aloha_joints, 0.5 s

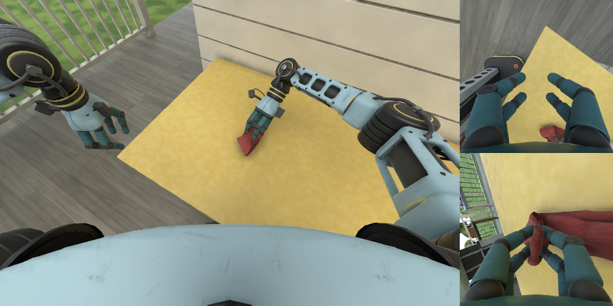R joints 70 27 -83 62 -61 92 -106, 458 -80 853, -53 47 -71, 52 -48 -71, 2, tips 19 -8 132, 19 10 132, -19 8 132, -19 -12 133. L joints 110 83 -103 129 -84 94 46, 362 308 970, 0 0 -100, 100 0 0, 32, tips 18 25 131, 19 -24 131, -19 -24 131, -19 24 131. Torso joints 662. Base. Head 0 62. Camera 117 2 1343, 47 0 -88, 0 -100 0
[1.927, 1.456, -1.793, 2.257, -1.460, 1.644, 0.802, 0.29, 0.018, 0.025, 0.131, 0.019, -0.024, 0.131, -0.019, -0.024, 0.131, -0.019, 0.024, 0.131, 1.226, 0.472, -1.441, 1.085, -1.066, 1.605, -1.842, 0.02, 0.019, -0.008, 0.132, 0.019, 0.010, 0.132, -0.019, 0.008, 0.132, -0.019, -0.012, 0.133, 0.662, 0.000, 0.000, 0.000, -0.001, 1.082]

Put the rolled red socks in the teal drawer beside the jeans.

[1.929, 1.458, -1.792, 2.259, -1.459, 1.645, 0.802, 0.29, 0.018, 0.024, 0.132, 0.019, -0.024, 0.131, -0.019, -0.025, 0.131, -0.019, 0.024, 0.132, 1.205, 0.522, -1.442, 1.200, -1.075, 1.537, -1.776, 0.00, 0.019, 0.006, 0.125, 0.019, -0.010, 0.122, -0.019, -0.010, 0.122, -0.019, 0.011, 0.122, 0.662, 0.000, 0.000, 0.000, -0.002, 1.082]
